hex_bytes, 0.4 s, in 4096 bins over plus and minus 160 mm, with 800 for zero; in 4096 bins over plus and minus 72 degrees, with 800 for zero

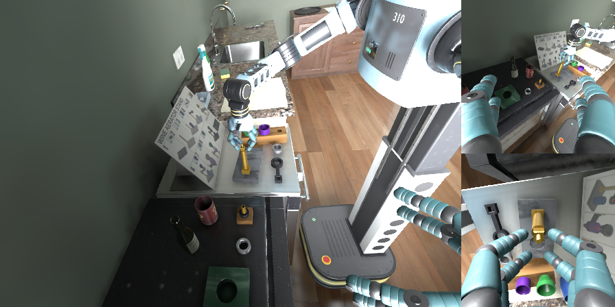R -28 521 610, -1 100 -1, -98 -1 22, 26, tips 19 -21 131, 19 21 131, -19 17 130, -19 -17 130. L 147 277 111, -63 36 68, 70 -11 71, 112, tips 19 66 131, 19 -66 131, -19 -66 131, -19 66 131. Base. Camera 677, -10 67 73, 99 15 0

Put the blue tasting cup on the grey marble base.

7A182867D7FA8238C77C180072E7FC8008D58018008E480780071C806800800800800800800000800800800800800800800800800800800800800800800
